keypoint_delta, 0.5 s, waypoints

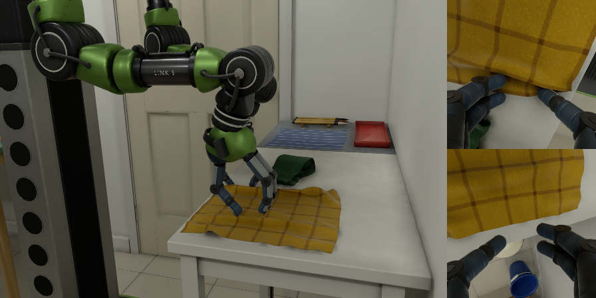R 37 282 650, 27 96 -9, 88 -29 -38, 35, tips 0 -27 145, 12 26 147, -12 25 147. L 32 333 909, 15 99 -3, -97 15 17, 36, tips 0 27 146, 12 -26 146, -12 -26 147. Base. Camera 1154, -1 27 96, 100 4 0

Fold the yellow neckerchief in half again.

R499500500497501502505498499t500500500i500500500m500500500 L511487527497501500505499498t500501500i500500500m500499500 B500500500
